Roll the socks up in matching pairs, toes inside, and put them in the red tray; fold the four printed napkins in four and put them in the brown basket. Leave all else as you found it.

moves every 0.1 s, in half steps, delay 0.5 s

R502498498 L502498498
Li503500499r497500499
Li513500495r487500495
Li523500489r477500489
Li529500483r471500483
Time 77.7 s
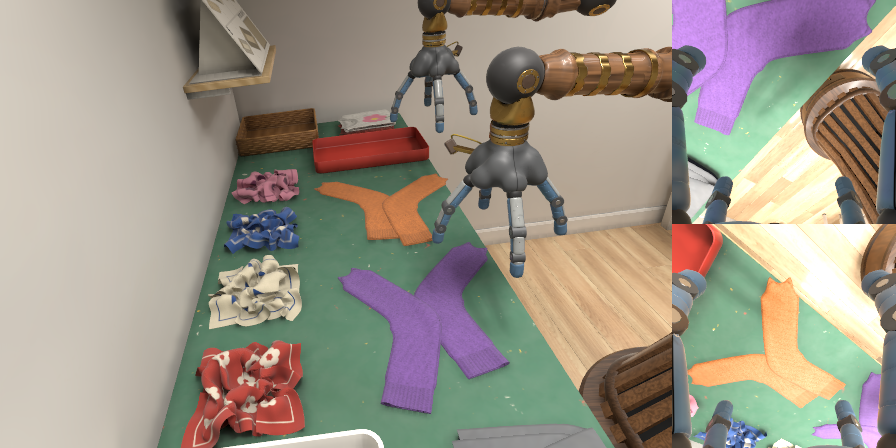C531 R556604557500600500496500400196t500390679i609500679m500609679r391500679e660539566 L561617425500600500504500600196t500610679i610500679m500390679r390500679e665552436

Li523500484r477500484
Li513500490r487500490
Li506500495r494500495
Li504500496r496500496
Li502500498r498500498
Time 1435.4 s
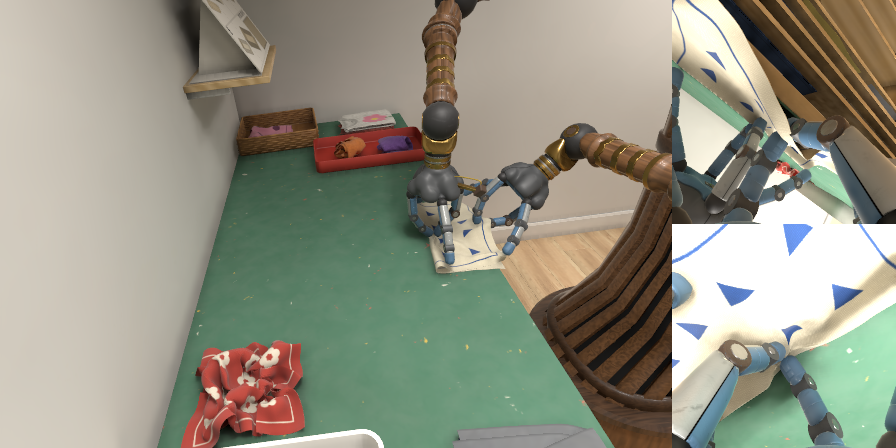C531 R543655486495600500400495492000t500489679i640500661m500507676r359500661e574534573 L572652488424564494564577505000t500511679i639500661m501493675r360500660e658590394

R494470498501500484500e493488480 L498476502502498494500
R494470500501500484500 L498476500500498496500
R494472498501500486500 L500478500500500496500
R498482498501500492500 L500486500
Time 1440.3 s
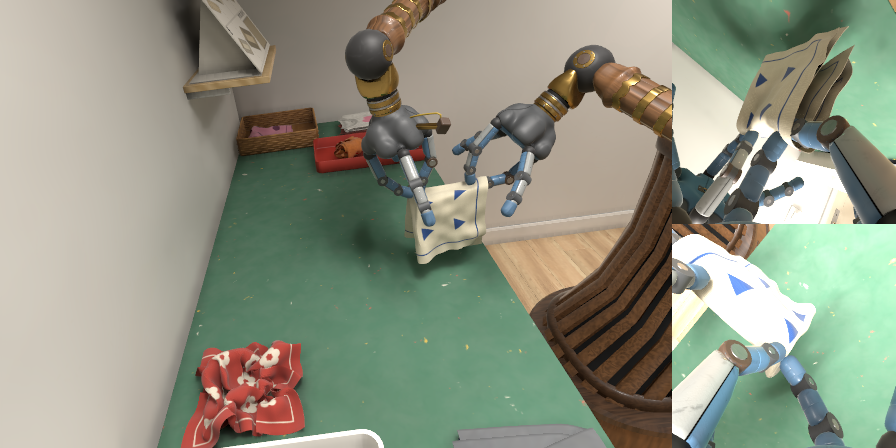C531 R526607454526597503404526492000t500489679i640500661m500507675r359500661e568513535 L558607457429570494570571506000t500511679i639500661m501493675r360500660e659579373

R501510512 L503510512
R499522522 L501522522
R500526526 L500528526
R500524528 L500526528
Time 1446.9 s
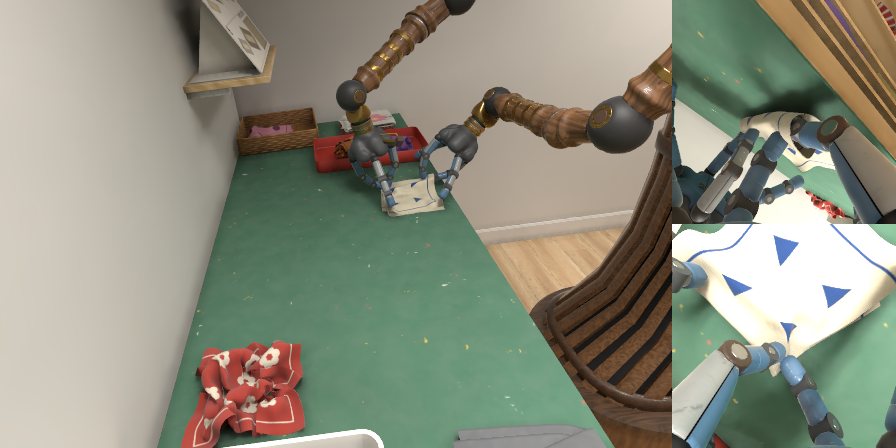C531 R518652551526597502404526492000t500489679i640500661m500507675r359500661e580534596 L550651554429571494570571506000t500511679i639500661m501493675r360500660e627584459

R502498498 Lm499491502
Lm499493501
Lm499493501
Lm500492501
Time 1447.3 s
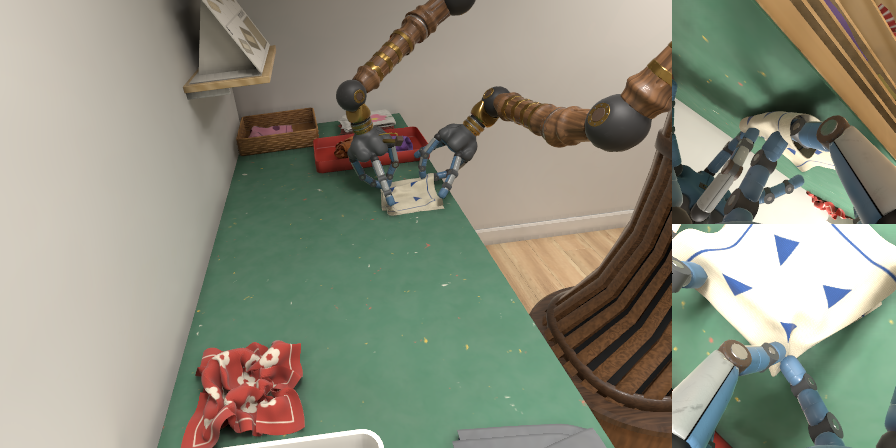C531 R518652552526597502404526492000t500489679i640500661m500507675r359500661e580534596 L550651554430571494570571506000t500511679i639500661m501493675r360500660e627584459

Lm500492501
Lm500491502
Lm500489503
hold
hold
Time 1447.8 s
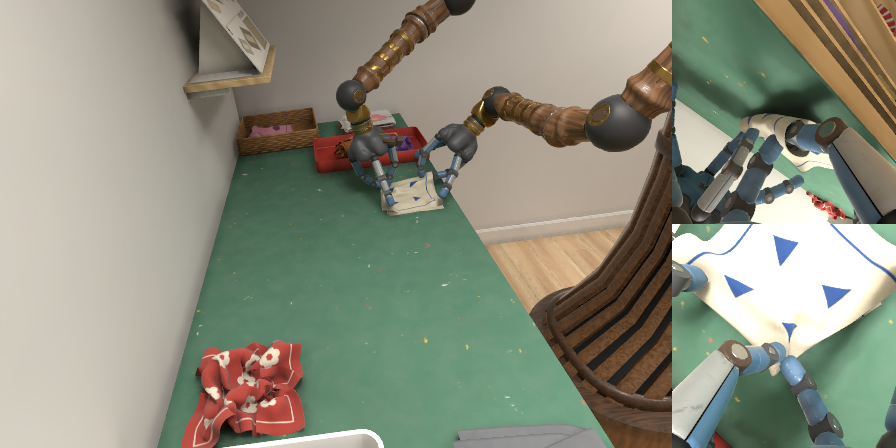C531 R518652552526597502404526492000t500489679i640500661m500507675r359500661e580534596 L550651554430571494570571506001t500506677i639500661m500486676r360500660e627584459

hold
hold
hold
hold
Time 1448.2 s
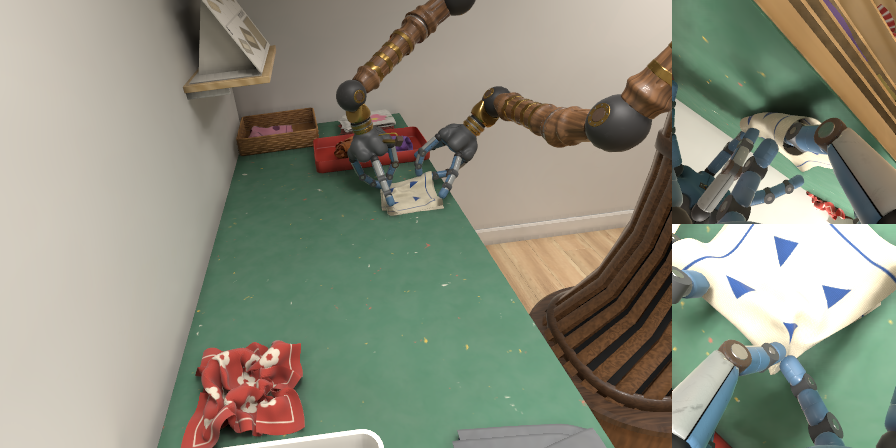C531 R518652552526597502404526492000t500489679i640500661m500507675r359500661e580534596 L550651554430571494570571506012t500505676i639500661m500474678r360500660e627584459

Rt500496500m500506501
hold
Rm500506501
Rm500506500
Rm500506500
Rm500507501
Rm500509502
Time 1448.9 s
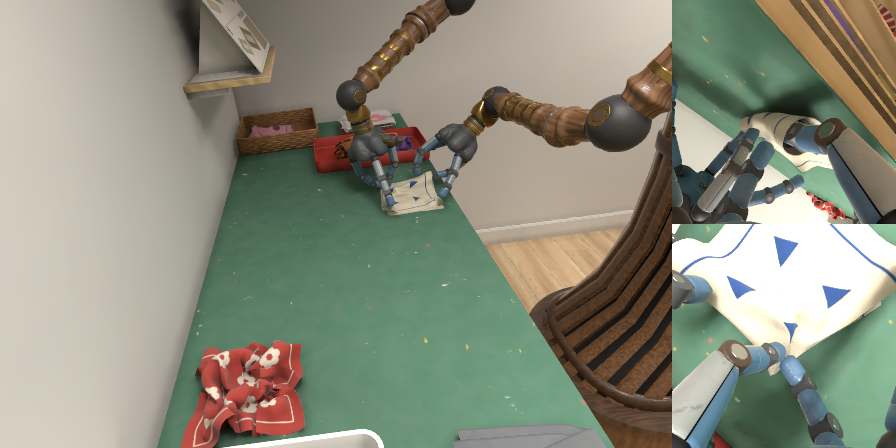C531 R518652552526597502404526492001t500488679i640500661m500508675r359500661e580534596 L550651554430571494570571506015t500505676i639500661m500471679r360500660e627584459

Rm500509503
Rm500508502
hold
hold
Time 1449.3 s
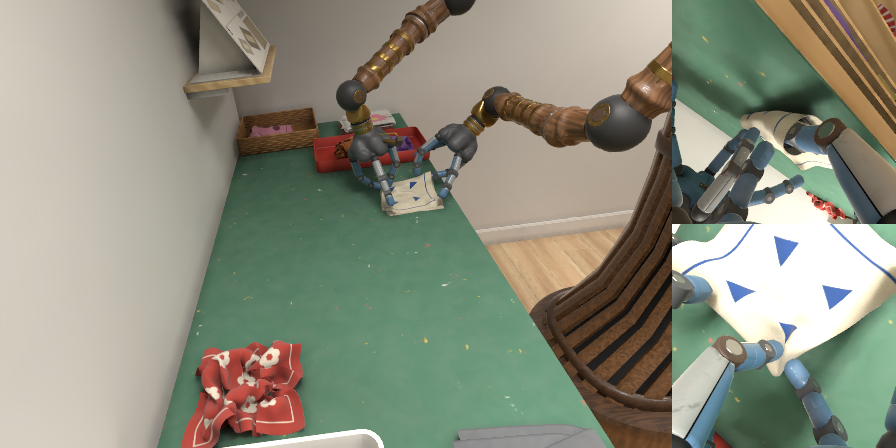C531 R518652552526597502404526492011t500485679i640500661m500516676r359500661e580534596 L550651554430571494570571506015t500505676i639500661m500471679r360500660e627584459

hold
R502492498 L514498499
R502486498 L524498500
R502482500 L530498500
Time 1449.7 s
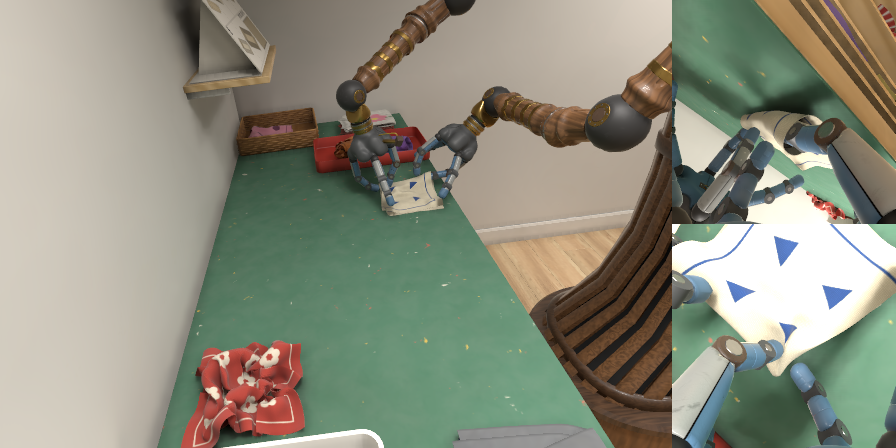C531 R518652552526597502404526492021t500485679i640500661m500526678r359500661e580534596 L550651554430571494570571506015t500505676i639500661m500471679r360500660e627584459

R502482500 L528496502
R502482498 L528496502
R502484498e494490496 L528498500
R502484500 L528500500
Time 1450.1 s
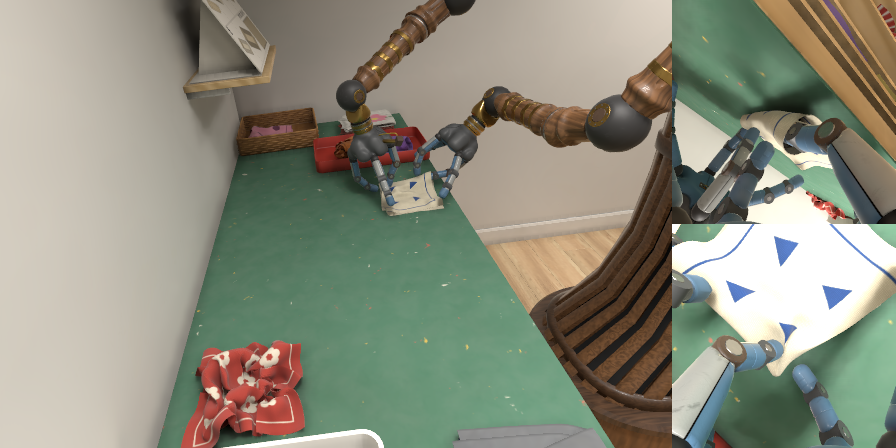C531 R518651552526597502404526492023t500485679i640500661m500527679r359500661e580533596 L552651555430571494571571506015t500505676i639500661m500471679r360500660e628585459

R502482498 L528496498
R504472496 L525482490
R503460492 L523468482e507506480
R503456492 L521462477e507506478
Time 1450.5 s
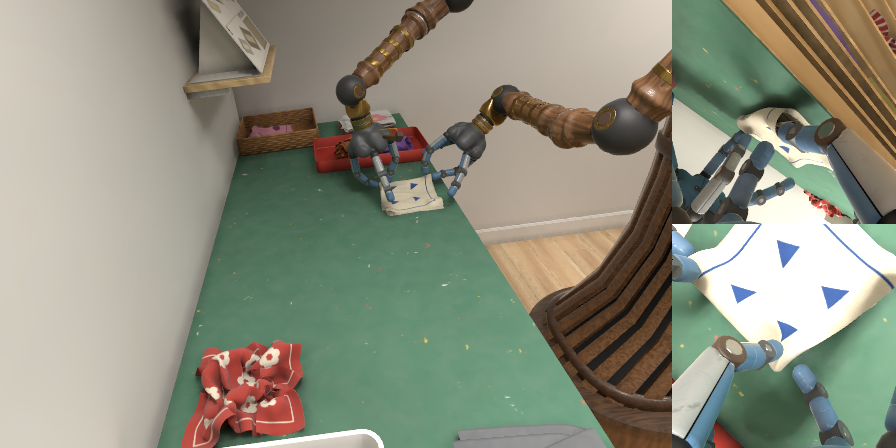C531 R518648552526597502404526492023t500485679i640500661m500527679r359500661e580531598 L558650555430571494571571506015t500505676i639500661m500471679r360500660e631587458

R503456490 L519462477e509506479
R503456490 L519462477e511508481
R501460492 L519464479e509508485
R504476496 L513478487
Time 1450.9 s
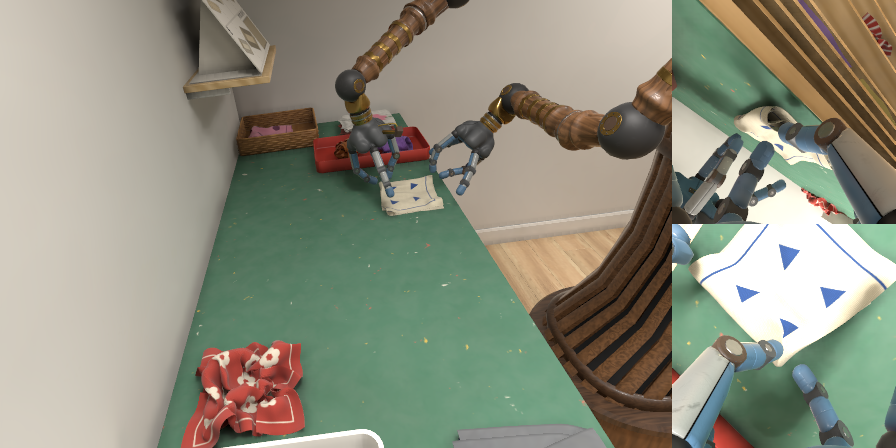C531 R518643551525597502404526492023t500485679i640500661m500527679r359500661e580528601 L564648554430571494571571506015t500505676i639500661m500471679r360500660e634589455

hold
R502498498
hold
hold
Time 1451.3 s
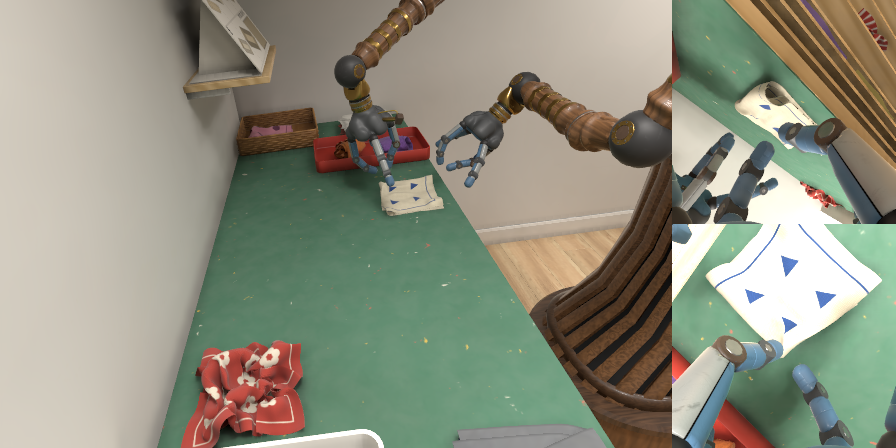C531 R518634549525597502404525492023t500485679i640500661m500527679r359500661e579523603 L568640549430571495571571506015t500505676i639500661m500471679r360500660e637591450

hold
hold
R504498498 L502498498
hold
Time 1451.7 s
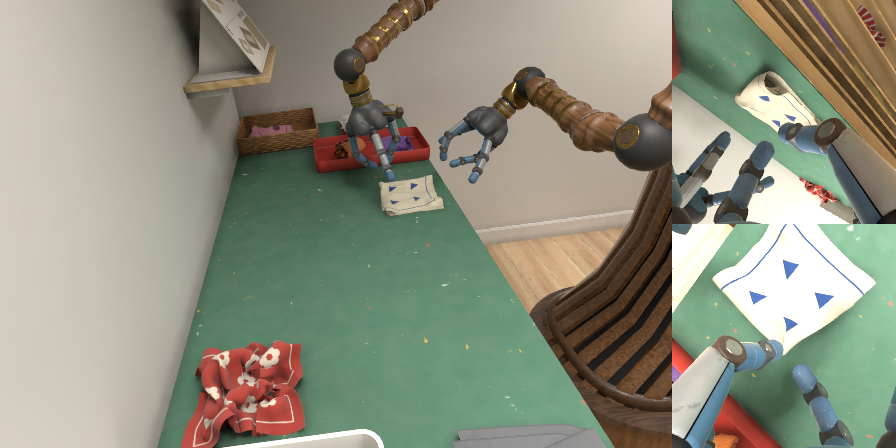C531 R518632549526597502404526492023t500485679i640500661m500527679r359500661e579522603 L569638549430571494571571506015t500505676i639500661m500471679r360500660e637591450

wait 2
R506496494500490502500 L506482464502500496500
R509498487498480504500 L507468429501500490500
R511498485498476506500 L509462419501500490500e545520447
R511498487498476506500 L509464423499500490500
R509498489498478506500 L509466427499500490500
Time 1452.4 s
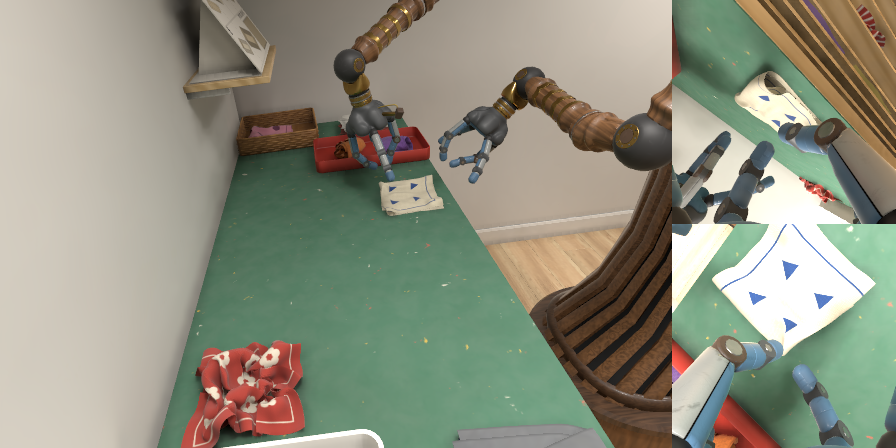C531 R519632549526597502404526492023t500485679i640500661m500527679r359500661e579522603 L568638548430571494570571506015t500505676i639500661m500471679r360500660e637591450

R509498491498480504500e496492498 L508470433499498490500e563520486
R509498491498480504500 L508472435499498492500e562516494
R509498491500482504500 L508474439499498492500
R507498489500484504500 L506474443500498494500e511500477
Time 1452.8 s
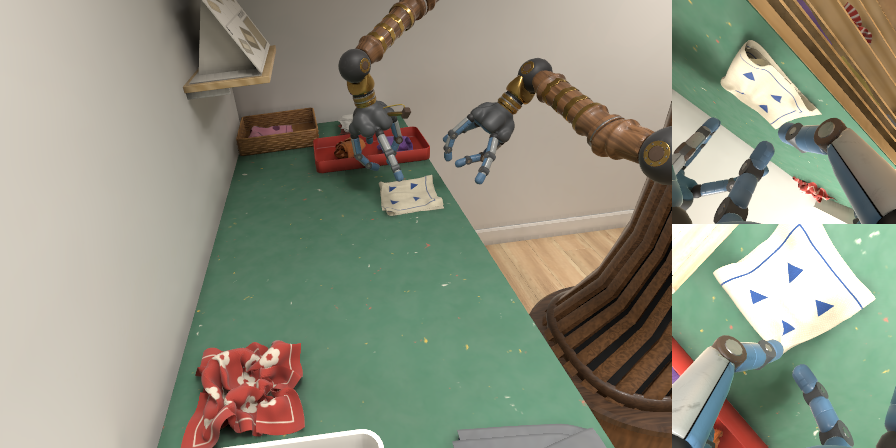C531 R520632547521598505406522475023t500485679i640500661m500527679r359500661e579522604 L570631533435576496576565506015t500505676i639500661m500471679r360500660e648596439

R507500489498482504500 L504476438499498492500e464490444
R511502491496476504500 L494478416499498488500e455486429
R515504491496470504500 L490480404499500484500e474488436
R517504491496468504500 L487478401499500484500
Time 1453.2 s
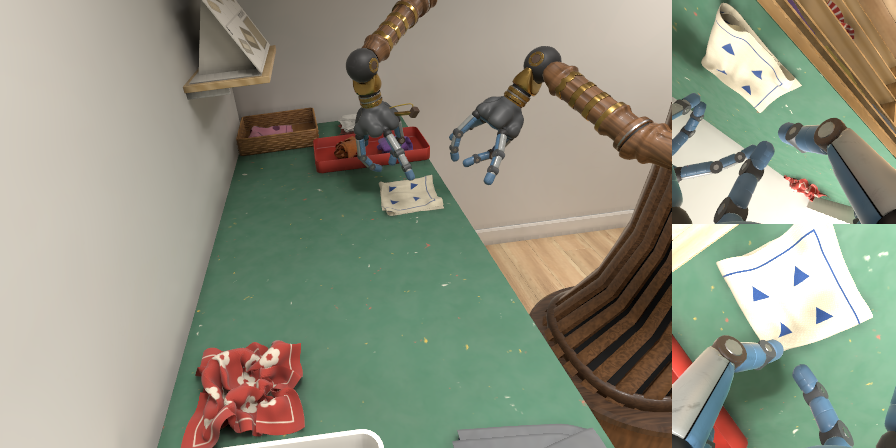C531 R522632545517598507410519461023t500485679i640500661m500527679r359500661e579520605 L571625519441580496580559507015t500505676i639500661m500471679r360500660e663600436

R519504491496468504500 L487476401501500484500
R520504493496468504500 L487474401501498482500
R517504491496468504500 L487476401499498482500
R515506491496468504500 L487478401499500482500
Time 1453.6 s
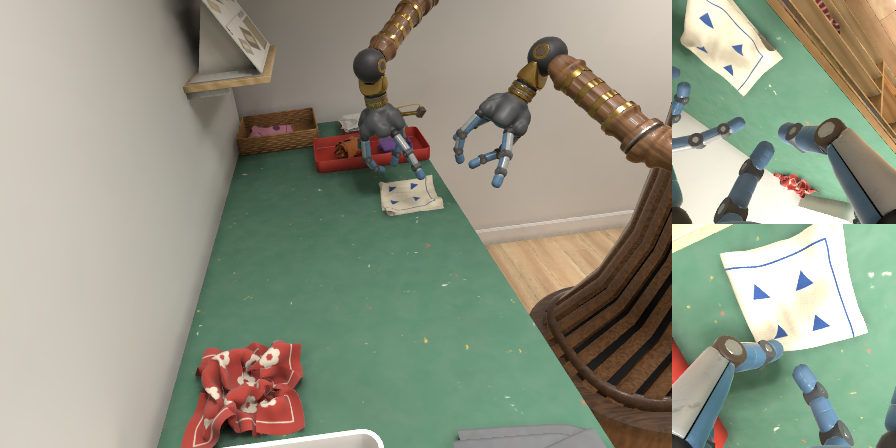C531 R523633543513599508418515445023t500485679i640500661m500527679r359500661e579519607 L570620503447585496585553507015t500505676i639500661m500471679r360500660e657598422

R517506491496468502500e500496502 L485476399501500484500
R517504491496468502500 L485476399501498484500
R517504491496470504500 L488478403501498484500e483484461
R517506491496470502500 L488484411499500488500e487484459
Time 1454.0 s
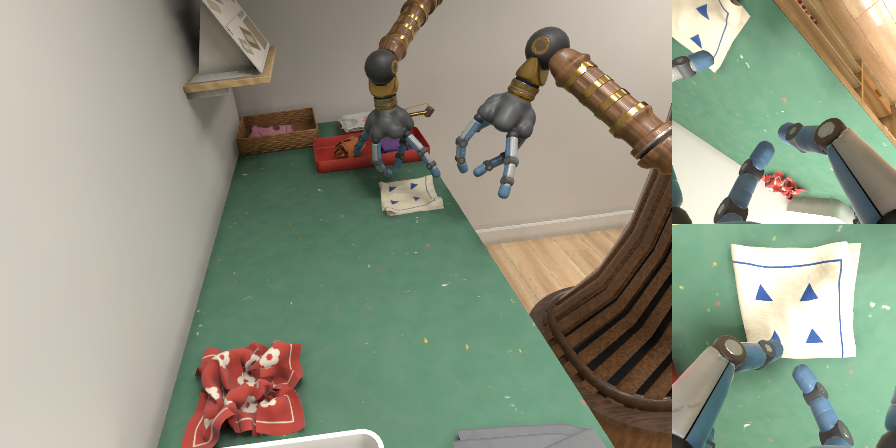C531 R527635542507599508434511426023t500485679i640500661m500527679r359500661e581519609 L567615482458590497590543507015t500505676i639500661m500471679r360500660e657596411

R514506493496472500500 L487488417499500492500e491484460
R514508493496472500500 L485490419499500492500
R516510493496472502500 L485490417499500492500
R516508493496472502500 L487490419499498492500e493480458
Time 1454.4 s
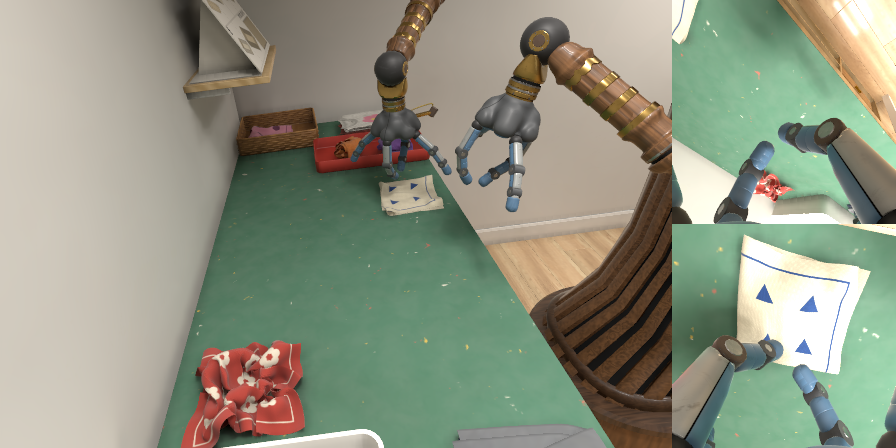C531 R530636540503600506454507411023t500485679i640500661m500527679r359500661e582518611 L564610461469595498595531508015t500505676i639500661m500471679r360500660e656593403

R515506491496472500500 L487490419500498494500e488464435
R513508491496472500500 L485490419500500494500e482448411
R515508491498472500500 L485490417501500492500e482438403
R516508493498472500500 L487490419501500492500e484430405
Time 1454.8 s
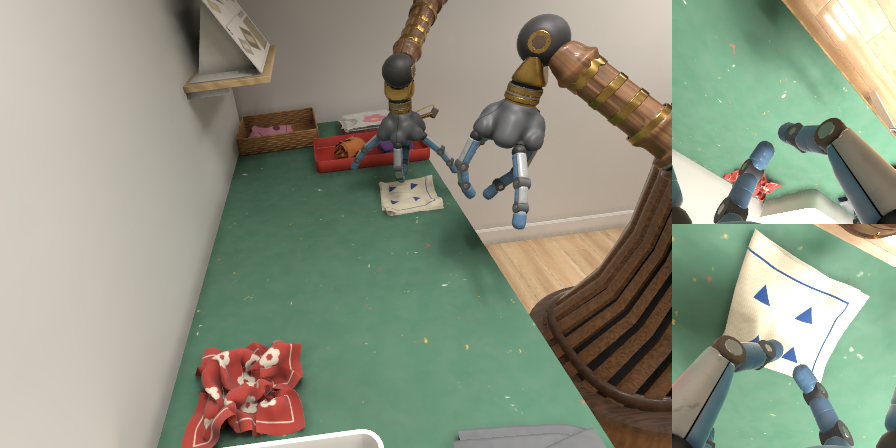C531 R533638538501600504475504403023t500485679i640500661m500527679r359500661e582518612 L560608442475597498596525507015t500505676i639500661m500471679r360500660e655590395

R512506493496476500500 L490490433502500494500e489438423
R508502497 L496494464e493466460
L501496492
R502498502500500502500
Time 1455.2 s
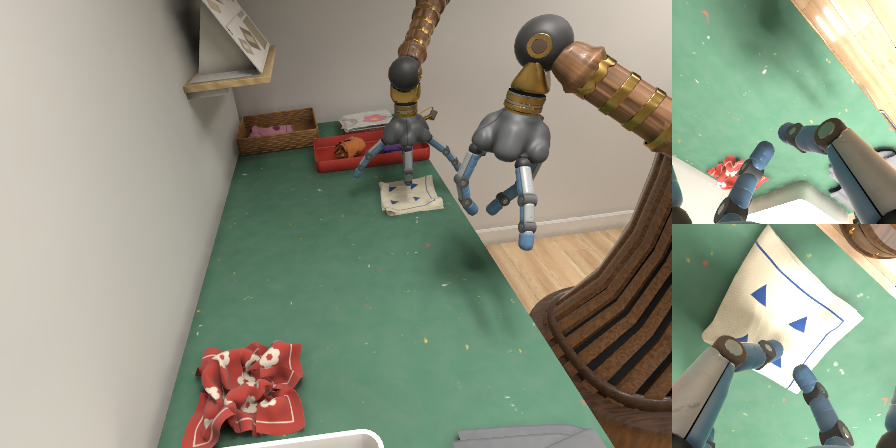C531 R535640536500600502497502400023t500485679i640500661m500527679r359500661e583519613 L557606424480598498598520508015t500505676i639500661m500471679r360500660e653580377

hold
R502500500500500500500
hold
hold
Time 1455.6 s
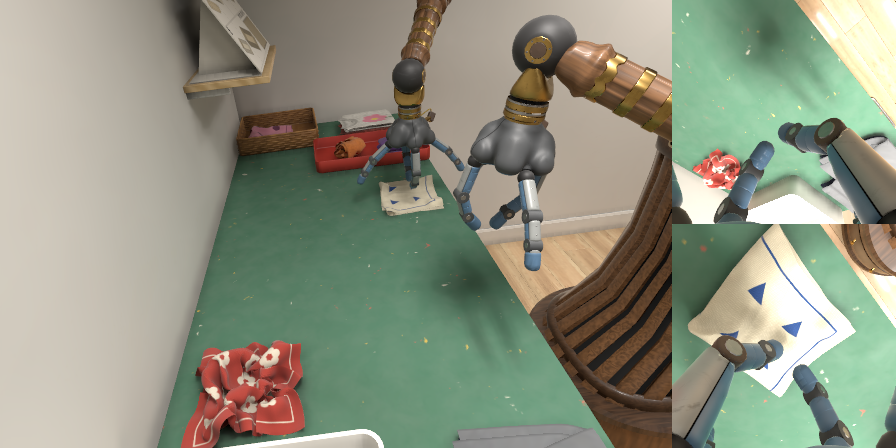C531 R537641535500600500508500400023t500485679i640500661m500527679r359500661e583519613 L555605415483598499598517508015t500505676i639500661m500471679r360500660e652572367

hold
hold
Rt500490499i499500500m500507499r501500500
R500498502i485500510m500510501r515500510
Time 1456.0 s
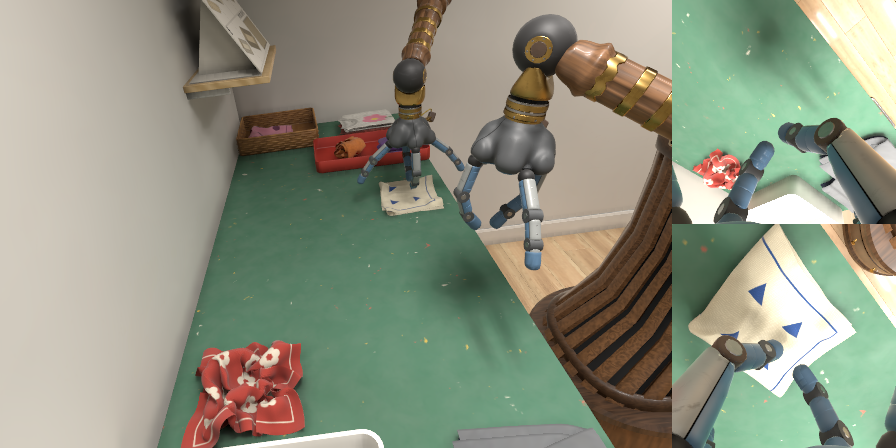C531 R537642535500600500508500400023t500485679i640500661m500527679r359500661e583519613 L555605415483598499598517508015t500505676i639500661m500471679r360500660e652572367

Rt500480506i484500510m500517505r516500510 L500500502
Rt500473508i484500510m500517505r516500510
Rt500473506i483500508m500517504r517500508 L502498500
Rt500472504i483500508m500518503r517500508
Rt500472501i483500507m500518502r517500507
